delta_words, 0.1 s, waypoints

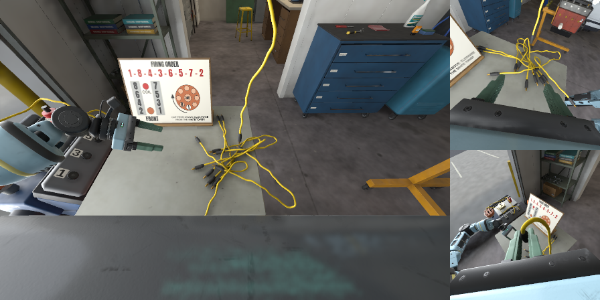R 47 -120 363, -70 59 41, 50 0 86, 14. L -226 377 347, 81 54 23, 27 1 -96, 81. Base. Head 0 52. Camera 1415, 0 79 62, 100 0 0

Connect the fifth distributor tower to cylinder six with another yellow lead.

R left 19 down 26 away 9 tipnear 1 tipright 3 close 14 L left 3 up 46 near 3 tipnear 2 tipleft 5 open 9 B500500500 E502501
